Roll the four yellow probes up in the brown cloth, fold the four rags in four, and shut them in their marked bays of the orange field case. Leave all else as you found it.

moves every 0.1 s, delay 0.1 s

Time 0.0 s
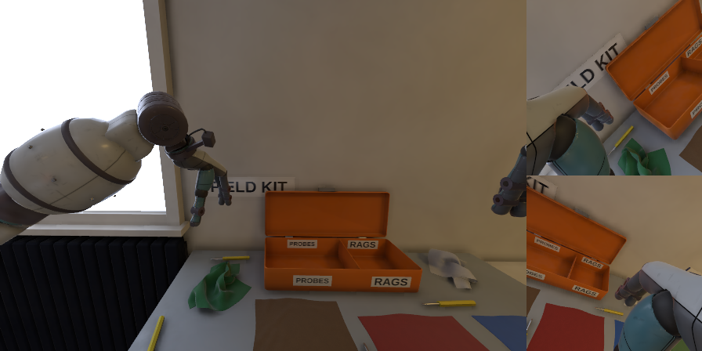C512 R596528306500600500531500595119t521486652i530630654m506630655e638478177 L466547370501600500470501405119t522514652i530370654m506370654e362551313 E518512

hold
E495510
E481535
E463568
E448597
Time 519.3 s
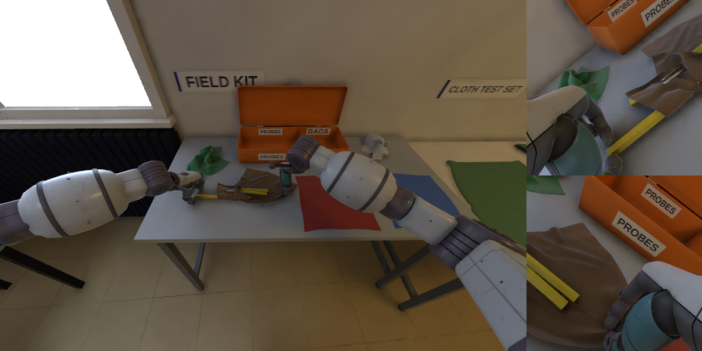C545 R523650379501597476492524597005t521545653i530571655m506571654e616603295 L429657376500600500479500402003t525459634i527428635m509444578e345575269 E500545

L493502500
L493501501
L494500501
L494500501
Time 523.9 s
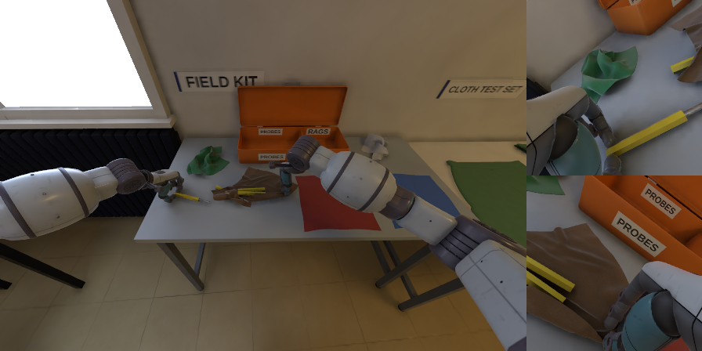C545 R523650379501597476492524597005t521545653i530570655m506571654e616603295 L406657378500600500479500402002t523459634i527429635m509444578e339569261 E500545

hold
hold
Ri500505500
hold
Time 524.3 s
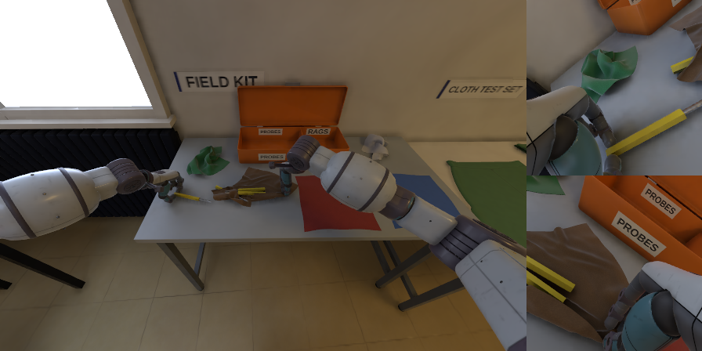C545 R523650379501597476492524597005t521545653i530570655m506571654e616603295 L406657378500600500479500402002t524459633i528429635m509444578e339569261 E500545

hold
L500501500t501497499i500503498
Lt500499500i500501500
Rt501504499i500499500m500498499 Lt500501500i500499500
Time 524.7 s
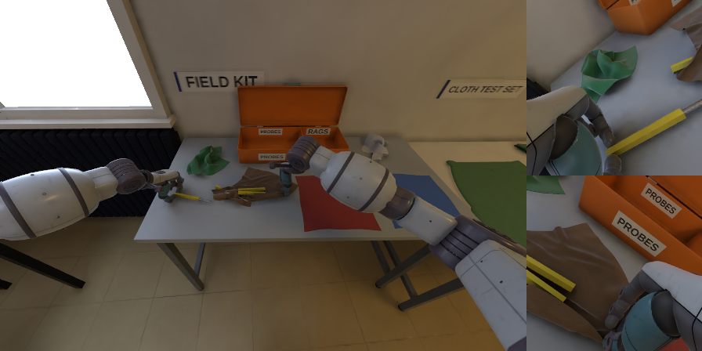C545 R523650379502597476492524597006t521545653i530571654m506571654e616603295 L406657378500600500479500402003t524460633i527429635m509444578e339569260 E500545

Rt501508498i500496499m500497499
R500503500t501510497i500495498 Lt500501500i500499500
Rm500498499 Li500499500
R500502500t500502499i500499500m500499500 Lt501502500i500497500
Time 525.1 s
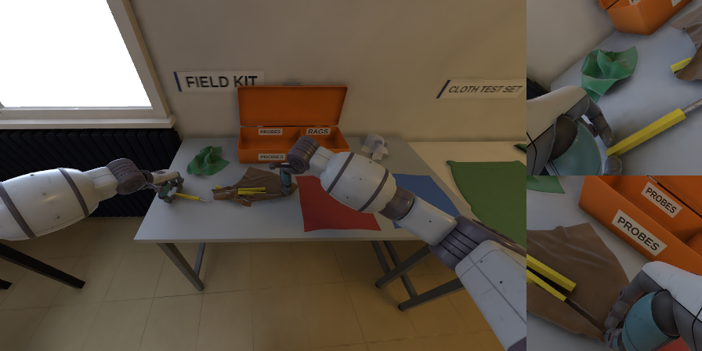C545 R523651378502597476492524597000t522552651i530568653m506568653e615603295 L406657378500600500479500402005t524461633i527427635m509444578e339569260 E500545

Rt500501500
hold
R500503500t500500501i500501500 Lt500504500i499495501m500501502
Rt500499501i500501501 Li499494501m500501507
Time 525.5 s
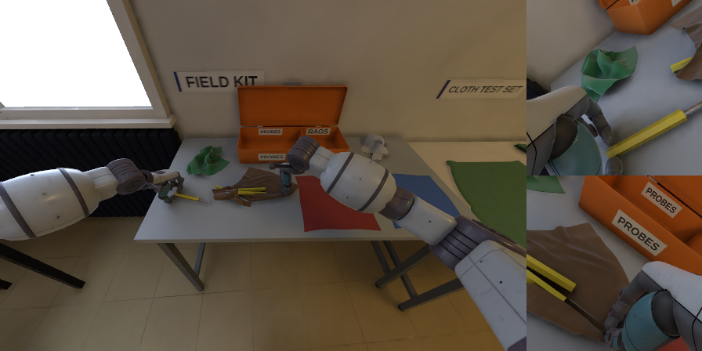C545 R523651379502597476492524597000t522551652i530567653m506567653e615603295 L406657378500600500479500402008t524463633i527425635m509444578e339569260 E500545

Rt500499500i500502501m500501500 Lt500502500i499494501m500500507
Rt500499500m500501501 Li498494500m500500508
Rt500499500 Lt500501500i498494500m500500507
Rt500499501 Lt500501500i498494500m500501506
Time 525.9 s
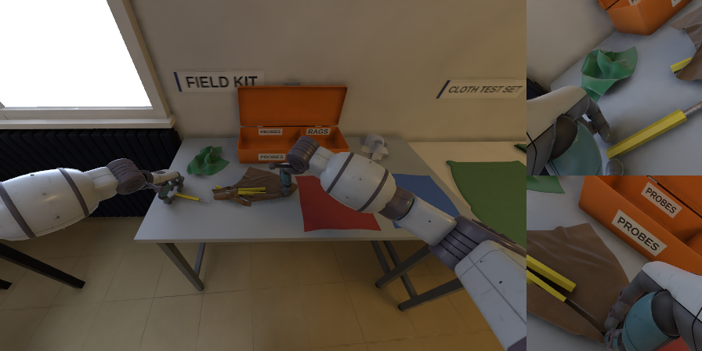C545 R523651379502597476492524597000t521550652i530567653m506567654e615603295 L406657378500600500479500402013t524465633i526418635m509445588e339569261 E500545

Rt500499501i500503502 Li499496501
Rt500499500 Li499498501
R500503499i500503501 Lm500500501
Lt500499500i499500501
Lt500499500i499501501
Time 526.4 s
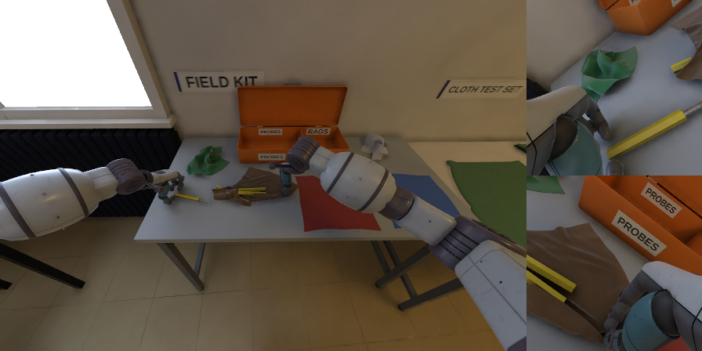C545 R523651379502597476492524597000t521548653i529567654m506567654e615603295 L406657378500600500479500402016t524467633i525415635m509446592e339569261 E500545

hold
L500498500i500501501e499495501
L500494500i500502501
L502488501i500502500
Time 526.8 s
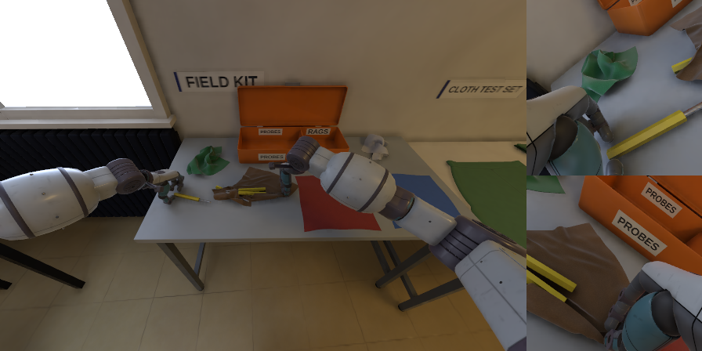C545 R523651379502597476492524597000t521548652i530567653m506567654e615603295 L406656378500600500479500402014t524466633i525416636m509446593e339568261 E500545

L506485503500501500500
L514487504500503500500
L522492506500505500500
L526496506500505500500
